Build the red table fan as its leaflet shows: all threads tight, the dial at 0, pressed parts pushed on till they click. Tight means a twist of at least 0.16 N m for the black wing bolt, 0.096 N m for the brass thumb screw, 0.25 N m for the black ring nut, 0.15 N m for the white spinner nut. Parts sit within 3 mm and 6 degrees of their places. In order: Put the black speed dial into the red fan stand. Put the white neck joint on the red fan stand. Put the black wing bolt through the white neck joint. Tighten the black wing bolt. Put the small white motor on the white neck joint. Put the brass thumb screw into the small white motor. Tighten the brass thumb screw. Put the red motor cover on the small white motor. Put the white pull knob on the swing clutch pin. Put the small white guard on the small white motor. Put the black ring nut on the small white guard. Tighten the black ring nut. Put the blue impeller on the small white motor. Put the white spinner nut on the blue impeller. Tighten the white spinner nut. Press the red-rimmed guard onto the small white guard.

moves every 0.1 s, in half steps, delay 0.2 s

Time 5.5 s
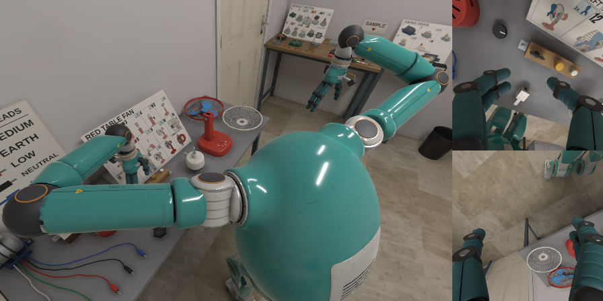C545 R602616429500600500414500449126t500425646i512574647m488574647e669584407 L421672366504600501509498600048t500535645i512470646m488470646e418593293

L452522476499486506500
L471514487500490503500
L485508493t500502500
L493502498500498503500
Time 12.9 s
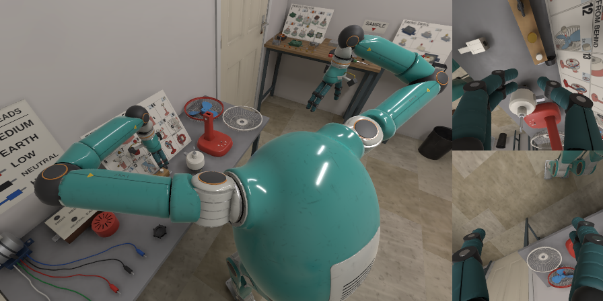C545 R602616429500600500414500449126t500425646i512574647m488574647e669584407 L439667394512599507431504572029t500523645i512478647m488477647e415601316

L489518523486430495500e503504530
L489518523486430495500
L491522522485432496500
L489520523484432499500
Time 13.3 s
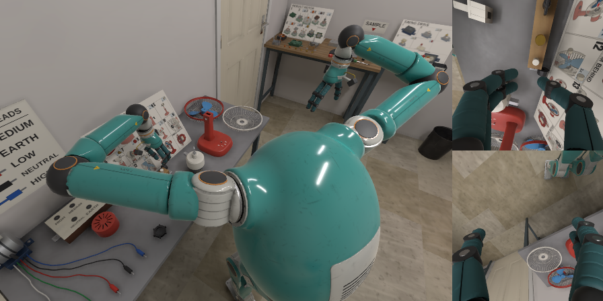C545 R602616429500600500414500449126t500425646i512574647m488574647e669584407 L436671399514599502404513526029t500523645i512478647m488477647e416603324

L488520521484432499500
L490518520486432501500
L491518522484432502500
L491520522484432502500
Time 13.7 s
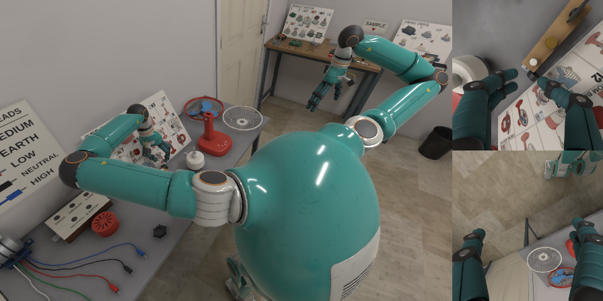C545 R602616429500600500414500449126t500425646i512574647m488574647e669584407 L434675403515599498403514480029t500523645i512478647m488477647e417606331

L491520522485432503500
L490518520484434505500
L491516519486442505500
L495512516491454504500
